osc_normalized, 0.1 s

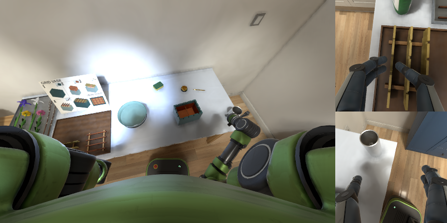R 381 -446 218, 19 -49 -85, -86 -49 9, 126, tips 0 -75 146, 12 74 147, -12 74 147. L 200 778 68, -16 40 -90, 97 22 -8, 18, tips 0 18 146, 12 -17 147, -12 -17 147. Base. Camera 96 1 909, 48 0 -88, 0 -100 0

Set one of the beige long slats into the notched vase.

[0.000, 0.000, 0.000, 0.000, 0.000, 0.000, -1.00, 0.000, 0.000, 0.000, 0.000, 0.000, 0.000, 0.000, 0.000, 0.000, -0.002, 0.005, -0.030, 0.000, 0.000, 0.000, 0.72, 0.000, 0.000, 0.000, 0.000, 0.000, 0.000, 0.000, 0.000, 0.000, 0.000, 0.000, 0.000]
